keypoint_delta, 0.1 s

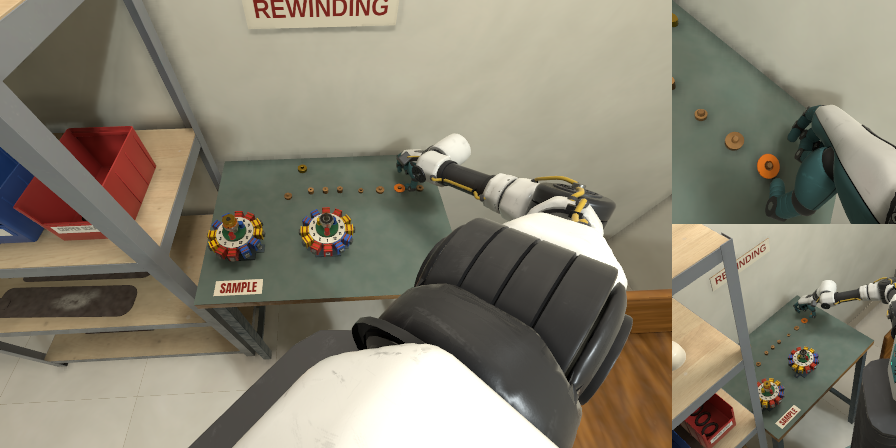R 200 685 630, -14 99 -3, -23 0 97, 32, tips 15 14 109, 16 78 109, 6 44 73, -10 40 65, -21 39 58. Base. Head -45 55. Camera 1528, 0 82 57, 100 0 0

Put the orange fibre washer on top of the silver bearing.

R500507500501500494499500503t500500500i500500500m500500499r500500500l500500500 B500500500
